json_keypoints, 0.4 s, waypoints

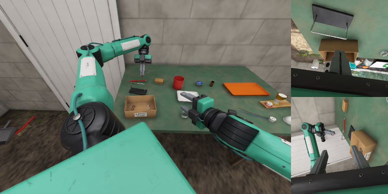R 415 281 212, 14 94 -31, -1 -31 -95, 56. L 426 656 150, -35 -46 -81, 77 -64 3, 2. Camera 98 75 551, 38 63 -68, 85 -52 0
{"right": {"points": [398.5, 167.6, 248.6, 415.5, 292.3, 247.8, 414.4, 269.0, 175.8]}, "left": {"points": [468.6, 711.4, 247.5, 434.6, 649.0, 150.1, 417.6, 663.2, 149.5]}}

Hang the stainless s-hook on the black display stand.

{"right": {"points": [398.5, 167.8, 248.8, 415.4, 292.5, 248.0, 414.3, 269.2, 176.0]}, "left": {"points": [466.4, 736.8, 206.6, 427.0, 683.4, 106.1, 412.8, 697.5, 106.2]}}
